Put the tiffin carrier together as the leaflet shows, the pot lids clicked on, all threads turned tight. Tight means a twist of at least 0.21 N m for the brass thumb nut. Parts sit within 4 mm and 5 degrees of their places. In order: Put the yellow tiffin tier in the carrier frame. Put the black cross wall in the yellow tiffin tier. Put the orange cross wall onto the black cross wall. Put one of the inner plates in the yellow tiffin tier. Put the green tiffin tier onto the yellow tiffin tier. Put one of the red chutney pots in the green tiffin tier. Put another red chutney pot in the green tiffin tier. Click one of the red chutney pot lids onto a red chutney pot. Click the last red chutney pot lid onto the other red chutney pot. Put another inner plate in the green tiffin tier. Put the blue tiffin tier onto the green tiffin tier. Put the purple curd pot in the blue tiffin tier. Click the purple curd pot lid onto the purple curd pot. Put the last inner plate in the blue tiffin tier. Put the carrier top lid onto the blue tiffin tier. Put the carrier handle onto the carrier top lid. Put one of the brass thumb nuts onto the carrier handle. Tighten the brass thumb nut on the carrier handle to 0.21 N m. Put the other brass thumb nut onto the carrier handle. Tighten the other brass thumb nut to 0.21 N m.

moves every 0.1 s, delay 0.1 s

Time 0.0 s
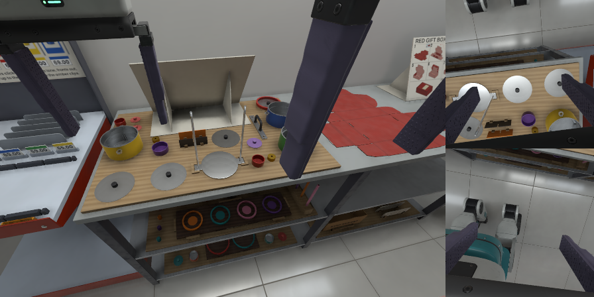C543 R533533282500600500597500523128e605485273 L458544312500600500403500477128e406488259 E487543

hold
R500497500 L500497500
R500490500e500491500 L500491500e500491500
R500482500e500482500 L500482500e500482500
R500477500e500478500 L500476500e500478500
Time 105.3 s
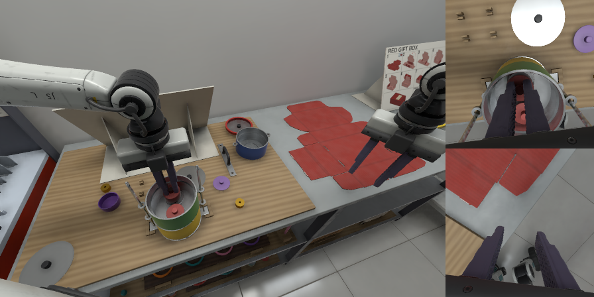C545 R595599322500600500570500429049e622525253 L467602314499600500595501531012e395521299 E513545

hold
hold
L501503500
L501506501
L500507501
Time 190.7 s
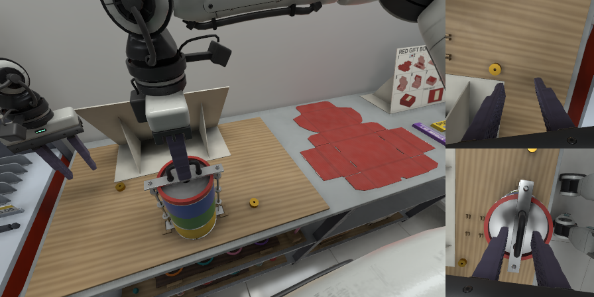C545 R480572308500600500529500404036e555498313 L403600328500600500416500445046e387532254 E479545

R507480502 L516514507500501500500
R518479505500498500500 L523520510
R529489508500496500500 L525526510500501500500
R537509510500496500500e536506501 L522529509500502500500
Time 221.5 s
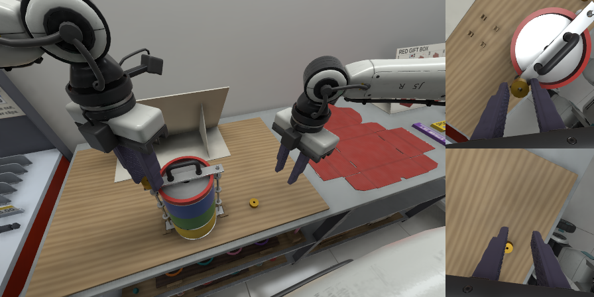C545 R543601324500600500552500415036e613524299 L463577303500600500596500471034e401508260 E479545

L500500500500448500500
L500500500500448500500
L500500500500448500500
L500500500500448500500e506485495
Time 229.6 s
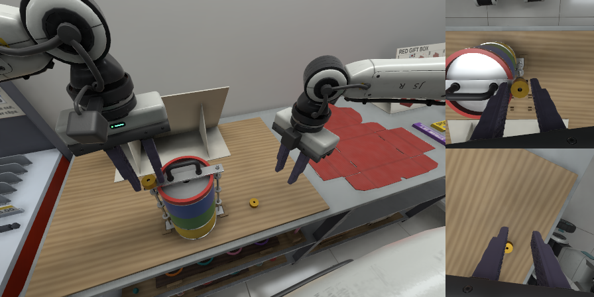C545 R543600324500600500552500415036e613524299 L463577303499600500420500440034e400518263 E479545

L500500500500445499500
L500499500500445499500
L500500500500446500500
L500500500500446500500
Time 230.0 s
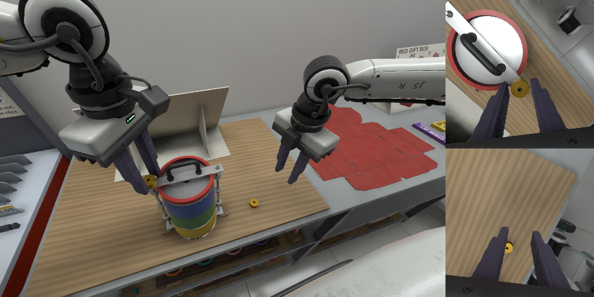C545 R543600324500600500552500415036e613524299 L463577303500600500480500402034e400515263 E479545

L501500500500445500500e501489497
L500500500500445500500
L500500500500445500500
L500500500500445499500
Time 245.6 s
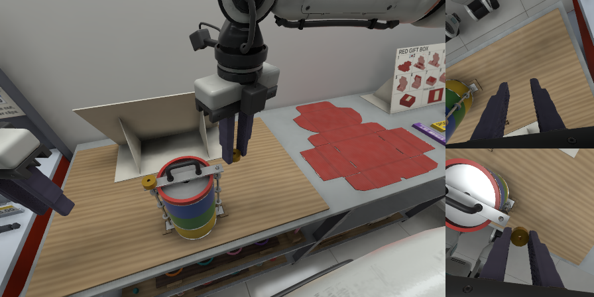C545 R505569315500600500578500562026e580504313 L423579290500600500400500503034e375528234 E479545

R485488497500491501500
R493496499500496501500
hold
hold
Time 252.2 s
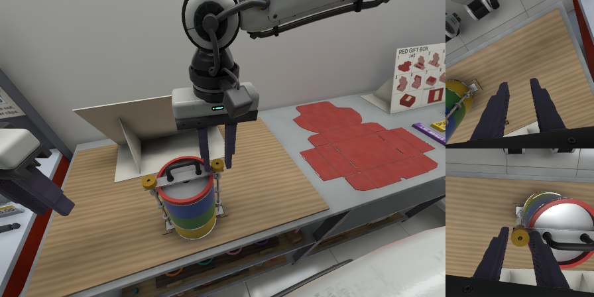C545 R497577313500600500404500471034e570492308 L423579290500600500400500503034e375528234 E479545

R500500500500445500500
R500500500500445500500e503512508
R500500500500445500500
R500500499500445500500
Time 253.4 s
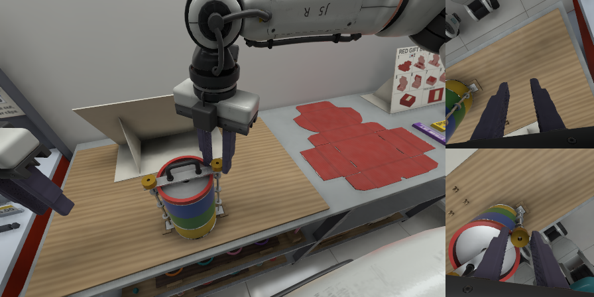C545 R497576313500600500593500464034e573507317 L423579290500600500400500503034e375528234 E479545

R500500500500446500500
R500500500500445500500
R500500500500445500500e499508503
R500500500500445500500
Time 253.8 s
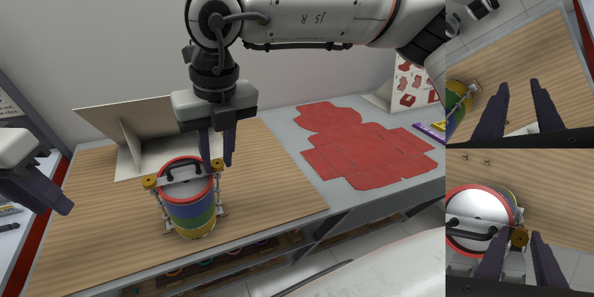C545 R497577313500600500590500544034e572512318 L423579290500600500400500503034e375528234 E479545

R500500500500445500500
R500501500500449499500e498508503
R500500500500468499500
R500500500500489500500
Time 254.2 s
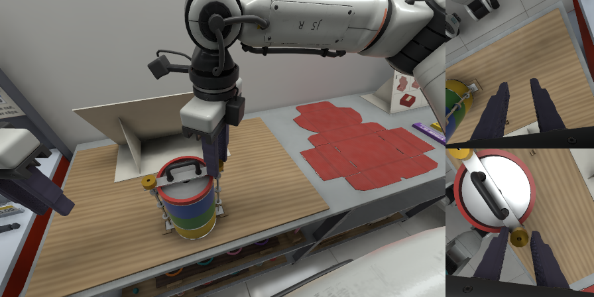C545 R497577313500600500534500594034e572516320 L423579290500600500400500503034e375528234 E479545

hold
R500500500
R499500500500500500476
hold
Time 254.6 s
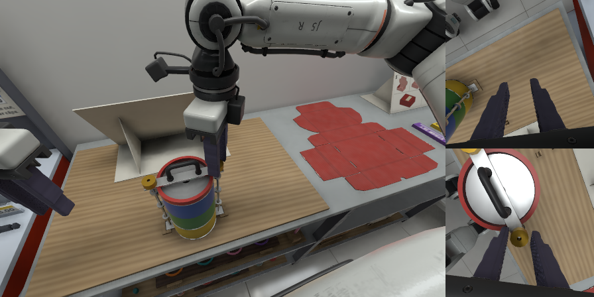C545 R497577313500600500530500595034e572516320 L423579290500600500400500503034e375528234 E479545

R500500500
hold
hold
hold
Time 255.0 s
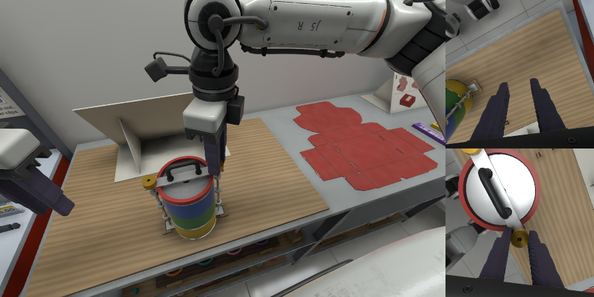C545 R497577313500600500530500595026e572516320 L423579290500600500400500503034e375528234 E479545

R500500500500504500500
R500500500500523500500
R500500500500543500500e501491497
R500500500500552500500
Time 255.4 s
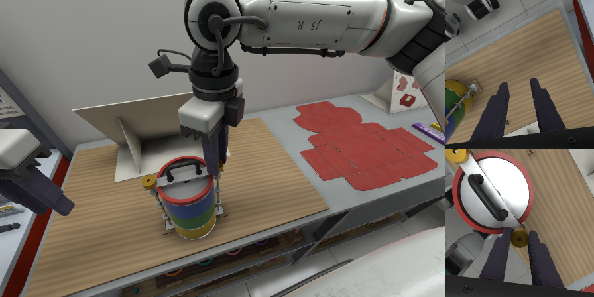C545 R497577313500600500552500585026e572516320 L423579290500600500400500503034e375528234 E479545

R500500500500554500500
R500500500500554500500e501490497
R500500500500554500500
R500500500500554500500
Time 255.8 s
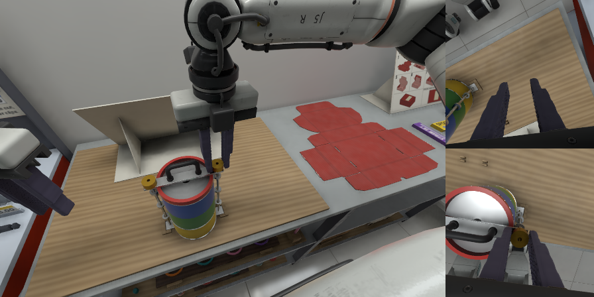C545 R497577313500600500598500522026e572512318 L423579290500600500400500503034e375528234 E479545

R500500500500554500500e500488495
R500500499500554500500
R500500500500554500500
R499500500500554500500
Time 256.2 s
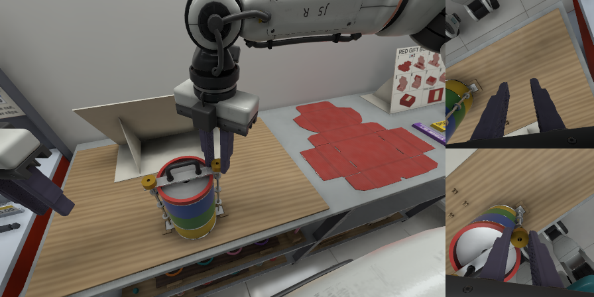C545 R498577313500600500583500444026e573507316 L423579290500600500400500503034e375528234 E479545

R499500500500555500500
R499499500500555500500e498486494
R499499500500554500500
R499499500500554500500
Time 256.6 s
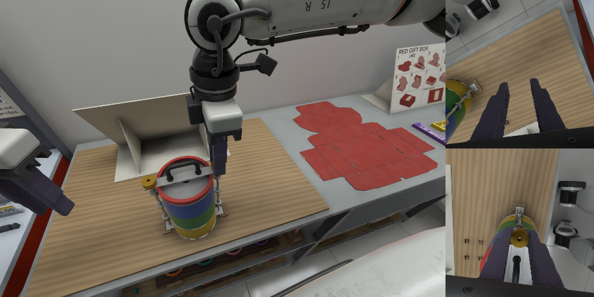C545 R498577313500600500515500401026e572503315 L423579290500600500400500503034e375528234 E479545

R499499500500554500500
R499499500500554500500e496486492
R499499501500554500500
R499499501500554500500
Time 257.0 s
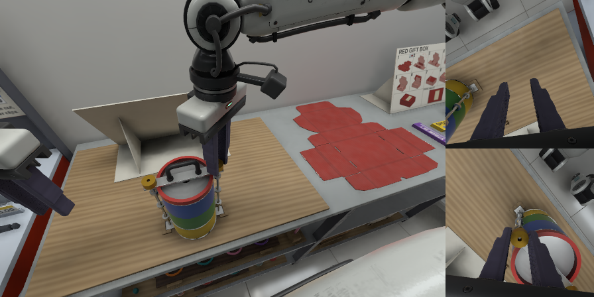C545 R497577313500600500439500421026e572497312 L423579290500600500400500503034e375528234 E479545

R499499501500554500500e495485491
R499499501500554500500
R499499501500555500500
R500499501500555500500
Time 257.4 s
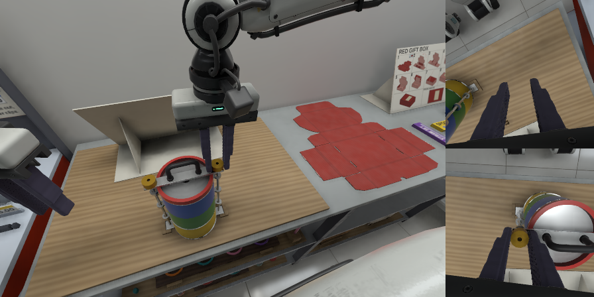C545 R497577313500600500400500491026e570491308 L423579290500600500400500503034e375528234 E479545

R500499501500554500500e493483488
R500499501500554500500
R500499501500554500500
R500499501500554499500
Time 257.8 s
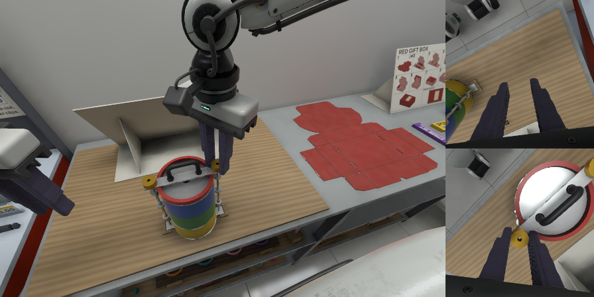C545 R497577313500600500425500566026e568485303 L423579290500600500400500503034e375528234 E479545

R500499501500550499500
R501499501500532499500
hold
hold
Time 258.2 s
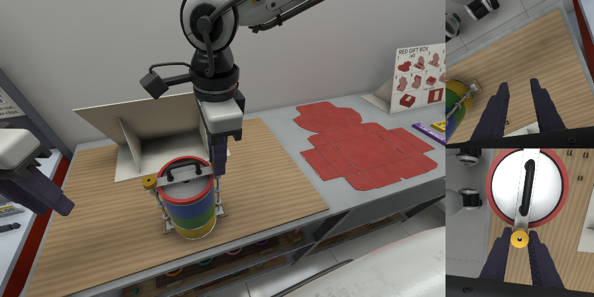C545 R497577313500600500475500597026e565479298 L423579290500600500400500503034e375528234 E479545

hold
R501499501500500500510
R501499501500500500508
hold
R501499501500499499500
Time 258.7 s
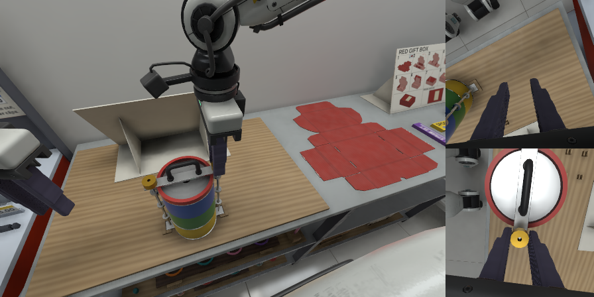C545 R497577313499600500475500597026e565479298 L423579290500600500400500503034e375528234 E479545

hold
hold
R499500499500487500500
R500500499500466500500
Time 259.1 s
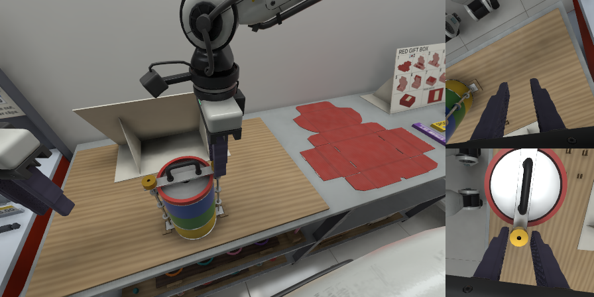C545 R497577313500600500472500596034e565479298 L423579290500600500400500503034e375528234 E479545

R501501500500451500500
R500500500500446500500e508515512
R500500500500445500500
R500500500500446500500
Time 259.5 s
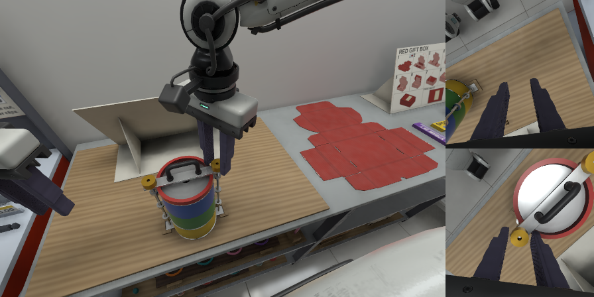C545 R497577313500600500416500554034e568484303 L423579290500600500400500503034e375528234 E479545

R500500500500446500500
R500500500500446500500e504513510
R500500500500446500500
R500500500500445500500
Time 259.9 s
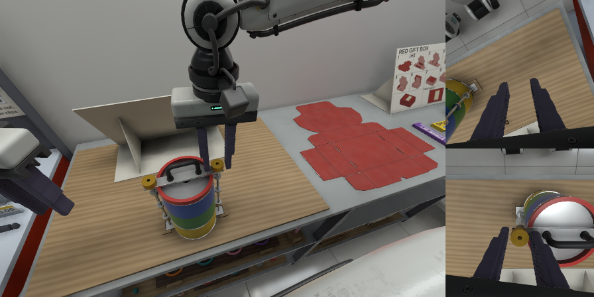C545 R497577313500600500403500475034e570491308 L423579290500600500400500503034e375528234 E479545

R500501500500445500500
R500500500500446500500e502511506
R500500500500446500500
R500500500500446500500
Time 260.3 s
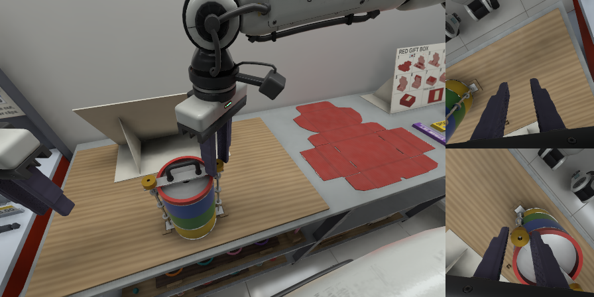C545 R497577313500600500452500412034e572497312 L423579290500600500400500503034e375528234 E479545

R500500500500446500500
R500500500500445500500e500510505
R500500499500445499500
R500500500500446500500
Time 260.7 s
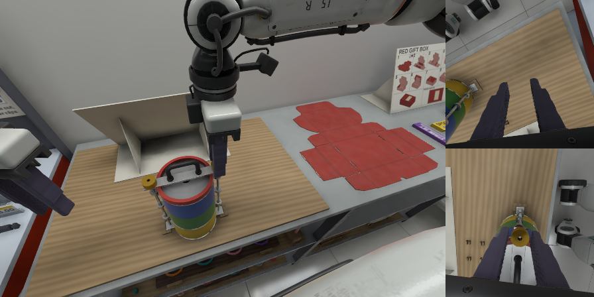C545 R497577313500600500532500405034e572503314 L423579290500600500400500503034e375528234 E479545

R500500500499446500500e500511505
R500501500500446500500
R500501500500445500500
R500500500500445499500e499508503
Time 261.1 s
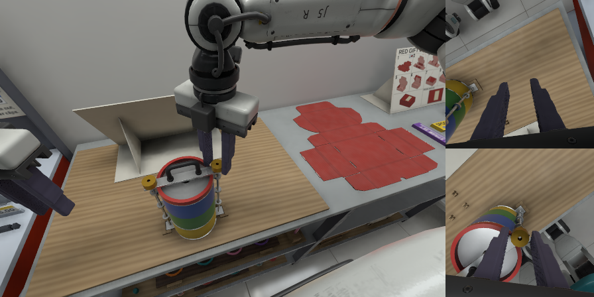C545 R497577313500600500591501459034e573508317 L423579290500600500400500503034e375528234 E479545

R500500501500446499500
R499500500500446500500
R500500500500446500500
R500500500500445500500e500506502
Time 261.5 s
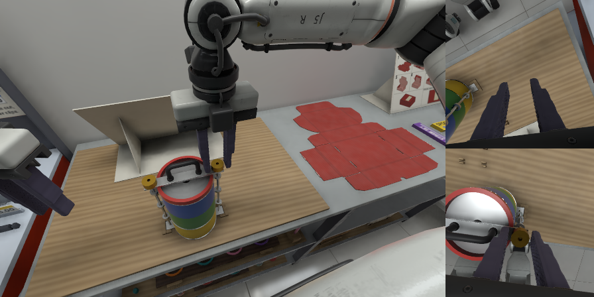C545 R497577313500600500592500538034e572512318 L423579290500600500400500503034e375528234 E479545

R500500500500445500500
R500500500500446500500
R500500500500458500500
R500500500500480499500
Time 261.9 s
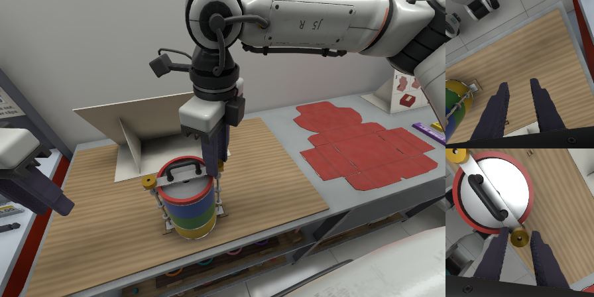C545 R497577313500600500537500593034e572516320 L423579290500600500400500503034e375528234 E479545

R500500500500495500500
hold
hold
R500500500500500500476
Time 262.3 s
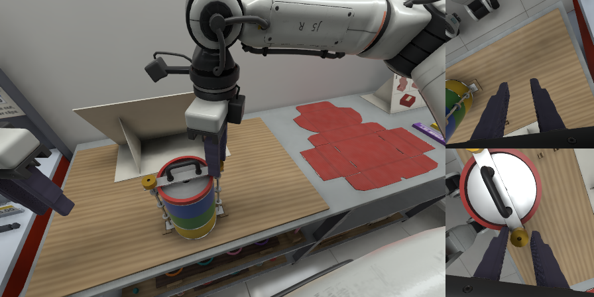C545 R497577313500600500527500596034e572517320 L423579290500600500400500503034e375528234 E479545

hold
hold
R500500500
R500500500500513500500
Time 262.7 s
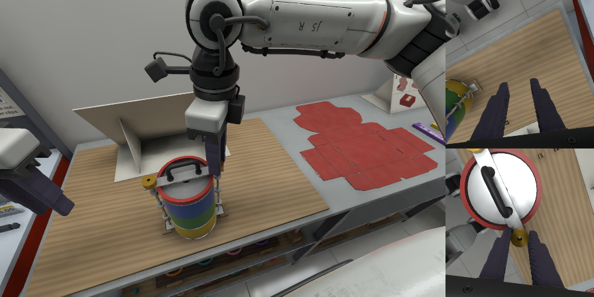C545 R497577313500600500527500596026e572517320 L423579290500600500400500503034e375528234 E479545

R500500500500534500500e500493498
R500500500500549500500
R500500500500554500500e500490497
R500500500500555500500
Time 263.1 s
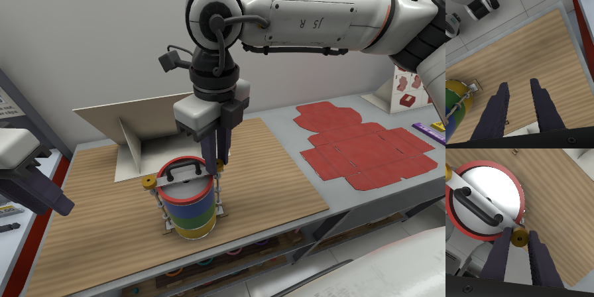C545 R497577313500600500573500569026e572515319 L423579290500600500400500503034e375528234 E479545

R500500500500554500500
R500500500500554500500e499489496
R500500500500555500500
R500500500500555500500
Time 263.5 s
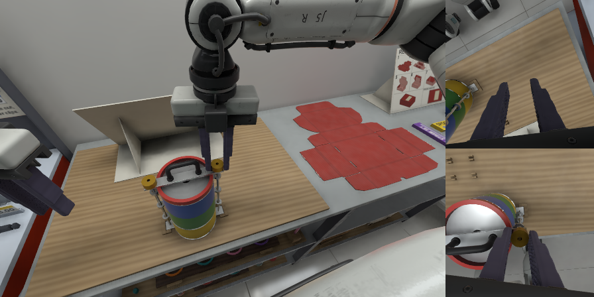C545 R497577313500600500600500494026e572511318 L423579290500600500400500503034e375528234 E479545

R500500500500554500500e499489496
R500500500500554500500
R500500500500555500500
R499500500500555500500e499488495
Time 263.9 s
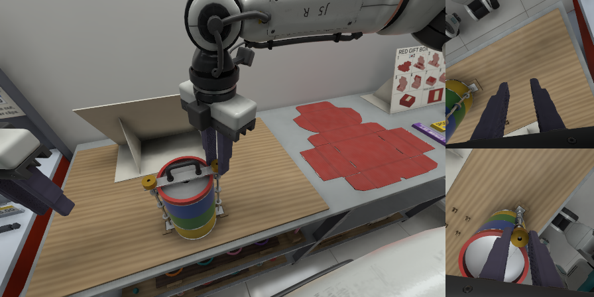C545 R497577313500600500563500423026e573506316 L423579290500600500400500503034e375528234 E479545

R499499500500554500500
R499499500500554500500
R499499500500554500500e499487493
R499499500500555500500
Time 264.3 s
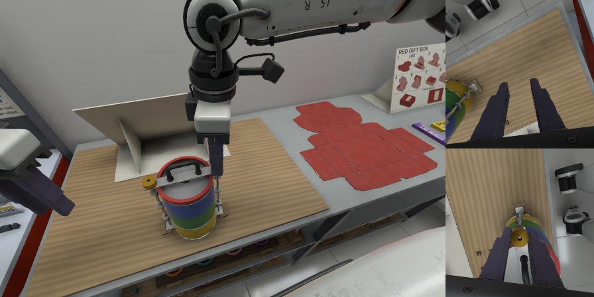C545 R497577313500600500477500403026e572500313 L423579290500600500400500503034e375528234 E479545

R499499500500555500500
R499499500500554500500
R499499500500554500500e497485491
R500499500500555500500
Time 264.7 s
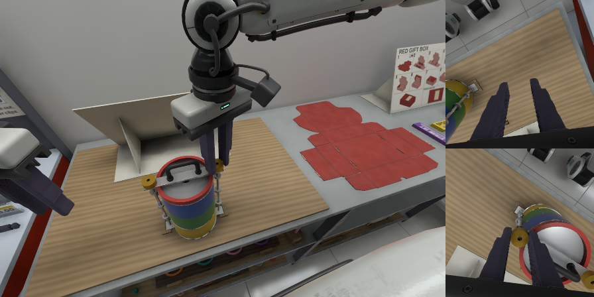C545 R497577313500600500419500442026e571496311 L423579290500600500400500503034e375528234 E479545

R500499501500555500500
R500499501500554500500
R500499501501554500500e494482488
R500499501501555500500
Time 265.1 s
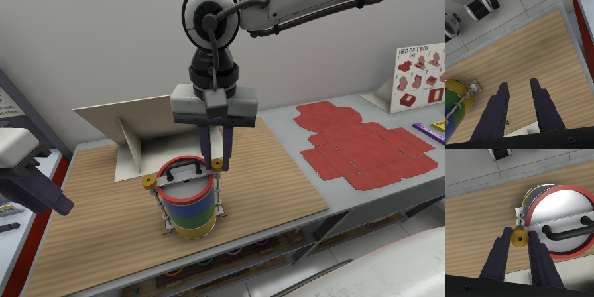C545 R497577313500600500402500520026e570490307 L423579290500600500400500503034e375528234 E479545

R500499501501555500500
R500499501500554500500
R500499500500554500500
R500499501501542500500
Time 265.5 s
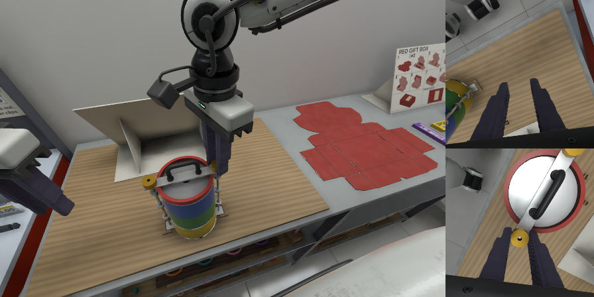C545 R497577313500600500448500585026e567483302 L423579290500600500400500503034e375528234 E479545

R500499501501520499500
hold
R500499500500501500500
hold
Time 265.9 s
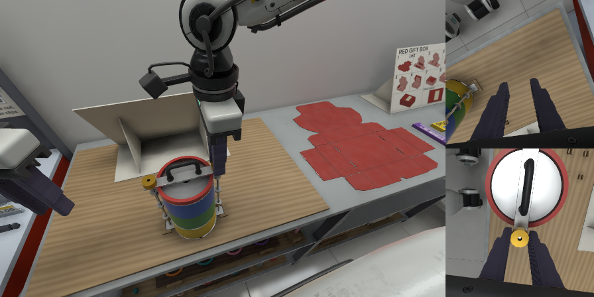C545 R497577313500600500474500597026e565480299 L423579290500600500400500503034e375528234 E479545

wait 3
R500498500
hold
hold
R500498500500499500510
R500498500500499500508
R500498500500500500500
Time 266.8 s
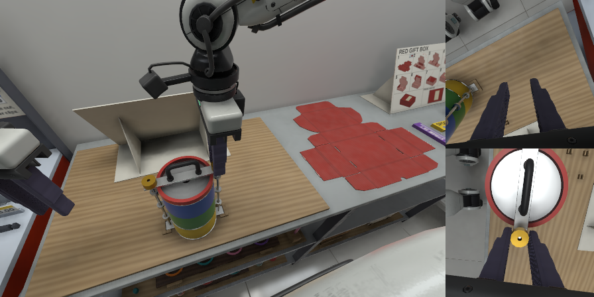C545 R497577313500600500474500597026e565480299 L423579290500600500400500503034e375528234 E479545

hold
hold
hold
R500501500500488500500
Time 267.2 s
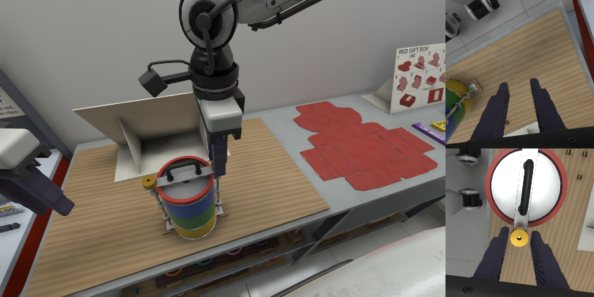C545 R497576313500600500474500597034e565480299 L423579290500600500400500503034e375528234 E479545

R500501500500466500500e505508507
R501500500500451500500
R501500500500446500500
R500500500500445500500
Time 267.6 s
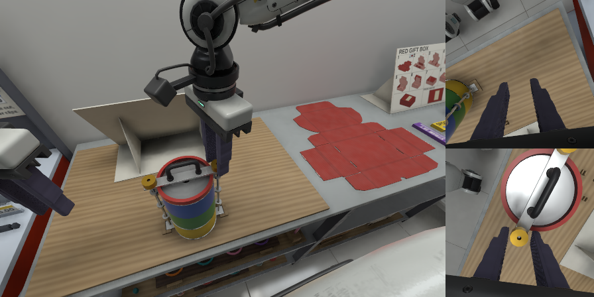C545 R497576313500600500436500577034e567483302 L423579290500600500400500503034e375528234 E479545

R500500500500445500500
R500500500500446500500
R500501500500446500500e503513509
R500500500500445500500
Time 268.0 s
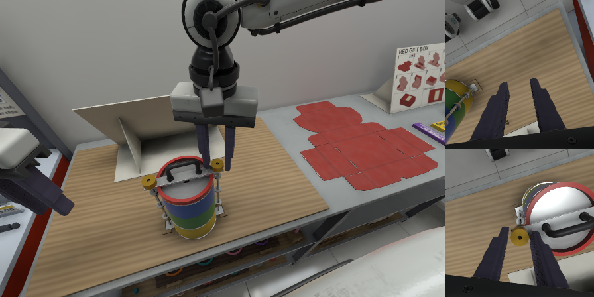C545 R497576313500600500400500495034e570492308 L423579290500600500400500503034e375528234 E479545

R500500500500445500500
R500500500500446500500
R500500500500446500500e501511507
R500500500500445500500
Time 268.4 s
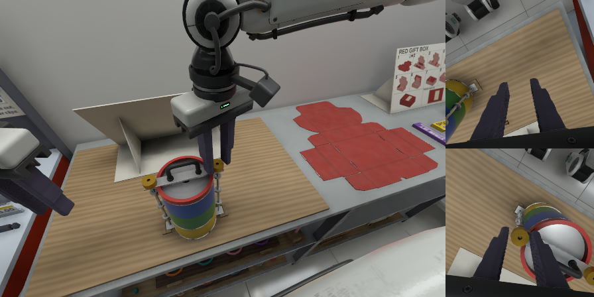C545 R497576313500600500428500430034e572497311 L423579290500600500400500503034e375528234 E479545

R500500500500445500500
R500501500500446500500
R500500500500446500500e500510504
R500500499500445500500
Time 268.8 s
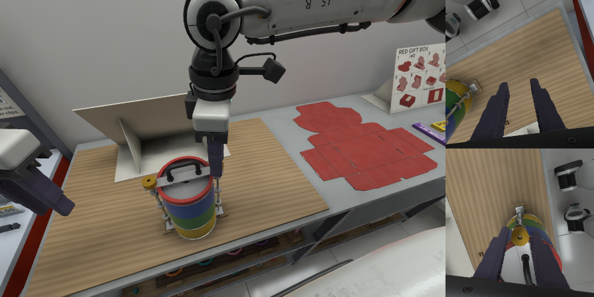C545 R497577313500600500513500401034e572503315 L423579290500600500400500503034e375528234 E479545

R500500500500445500500
R500500500500446499500e499509505
R500500500500446499500
R499500500500445500500
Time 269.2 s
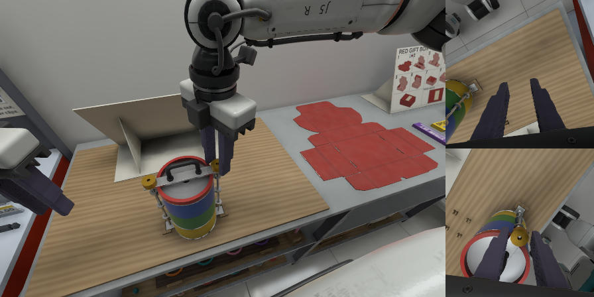C545 R498577313500600500575500434034e572507316 L423579290500600500400500503034e375528234 E479545

R500501500499445500500e500509503
R500500500500446500500
R500499500500446500500
R500500500500445500500
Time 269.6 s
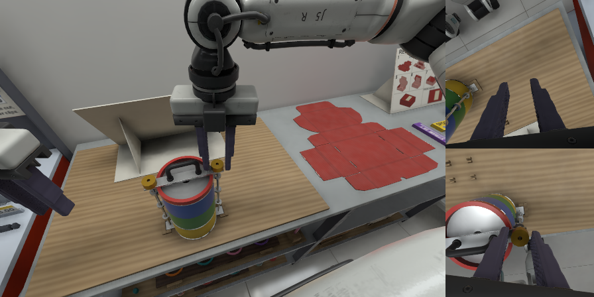C545 R497576313500600500598500520034e572512318 L423579290500600500400500503034e375528234 E479545

R500501500500445500500e499509503
R500500500500446499500
R500500500500446499500
R500500500500458500500e500504501
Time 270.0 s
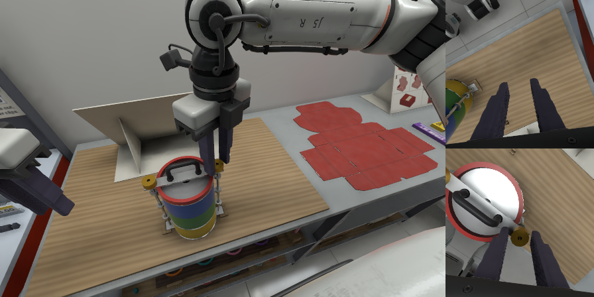C545 R497576313500600500560500580034e572515319 L423579290500600500400500503034e375528234 E479545

R500500500500479500500
hold
hold
hold
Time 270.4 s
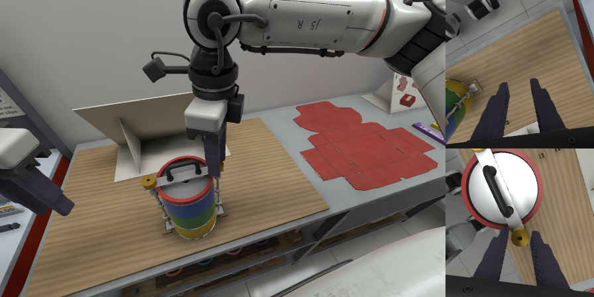C545 R497576313500600500525500597034e571516320 L423579290500600500400500503034e375528234 E479545

hold
hold
hold
R500501500
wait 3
